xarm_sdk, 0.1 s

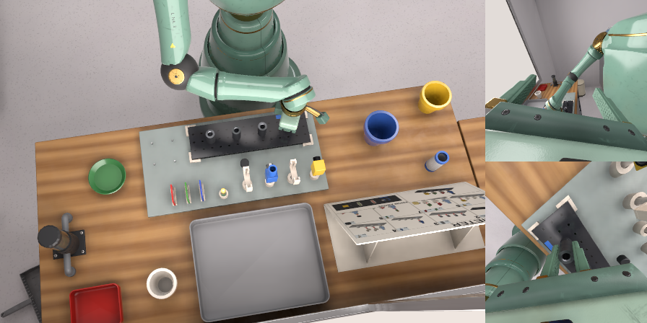R 435 -139 76, -1 1 -100, 68 -73 -1, 24. L 381 103 523, -26 -96 -7, -87 26 -42, 110. Base. Camera 794 -536 1367, -25 17 -96, 54 84 1
right.set_servo_cartesian([435.0, -139.0, 75.6, -179.5, 0.0, 42.9])
right.set_gripper_position(188)
left.set_servo_cartesian([380.8, 103.2, 522.6, -99.2, -65.0, 173.4])
left.set_gripper_position(850)
base.move(0.0, 0.0, 0.0)

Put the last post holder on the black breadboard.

right.set_servo_cartesian([434.6, -138.9, 74.5, -179.9, 0.0, 44.2])
right.set_gripper_position(0)
left.set_servo_cartesian([380.6, 103.2, 522.7, -99.3, -65.0, 173.4])
base.move(0.2, 0.0, 0.0)
